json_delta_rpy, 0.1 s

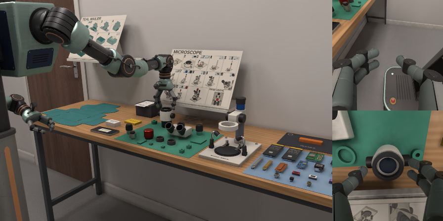R 657 -306 114, 0 0 -100, 12 99 0, 72, tips 0 -45 145, 12 44 146, -12 44 146. L 218 93 66, 0 -88 -47, -100 0 0, 30, tips 0 24 145, 12 -23 146, -12 -23 146. Base. Camera -714 -1093 532, 83 48 -27, 49 -87 -3

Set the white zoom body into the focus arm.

{"right": {"position": {"x": -0.7, "y": 0.2, "z": -1.0}}, "left": {"grip": 0.24}}
